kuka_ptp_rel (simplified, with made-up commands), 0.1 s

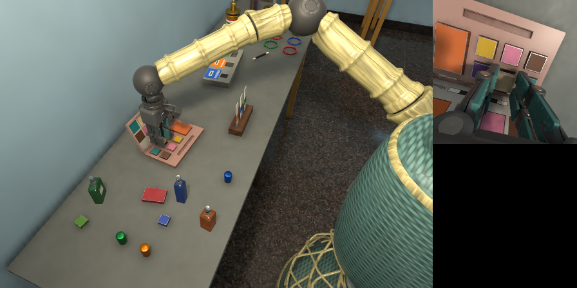R joints 118 -2 61 75 -53 -73 48, 772 226 46, 0 -1 -100, -26 96 -1, 27. Torso joints 423. Camera 150 632 795, 45 -50 -74, -74 -67 0

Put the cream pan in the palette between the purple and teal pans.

PTP_REL {A1 -0.16, A2 -0.06, A3 -0.17, A4 0.03, A5 -0.06, A6 0.23, A7 0.02}
GRIP(22.6)
